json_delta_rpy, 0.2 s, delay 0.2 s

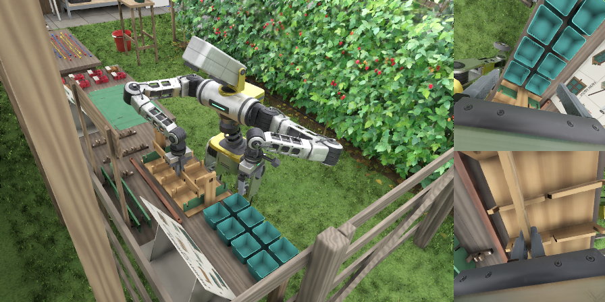R 327 -35 95, 0 0 -100, -98 21 0, 8. L 290 330 245, 0 0 -100, 100 10 0, 110. Base. Camera 1059 843 1105, -61 -50 -61, -66 75 4

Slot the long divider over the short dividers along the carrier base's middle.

{"right": {"position": {"x": -21.3, "y": 4.4, "z": -0.9}, "grip": 0.00}}
